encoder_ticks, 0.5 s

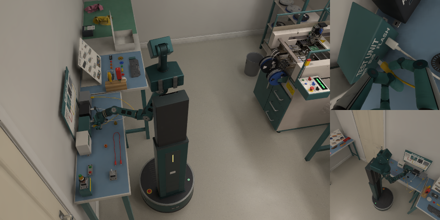R joints -60 13 79 53 -29 124, 291 512 902, 6 57 -82, -9 -81 -57, 27, tips 0 30 107, 15 9 136, -15 9 136. Torso joints 765. Base. Camera -1150 335 2606, 63 -18 -75, -29 -96 -1
1370,2197,2948,2653,1714,3459,27,0,30,107,15,9,136,-15,9,136,765,0,0,2048

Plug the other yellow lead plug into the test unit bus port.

1364,2214,2925,2652,1723,3460,12,0,29,107,-12,-7,108,12,-7,109,765,0,0,2048
